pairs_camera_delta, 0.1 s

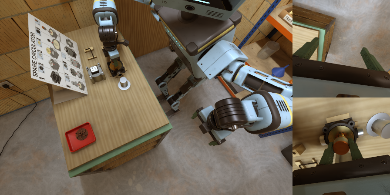R -189 -213 897, -3 42 91, 45 82 -36, 37. L 231 130 614, -3 42 91, 46 81 -36, 110. Base. Camera 838, 3 -41 -91

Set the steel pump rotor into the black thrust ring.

R: position x=+0 y=+0 z=+0 rotation rx=+0.1 ry=+0.4 rz=-0.2 grip=+15 | L: position x=+0 y=+0 z=+0
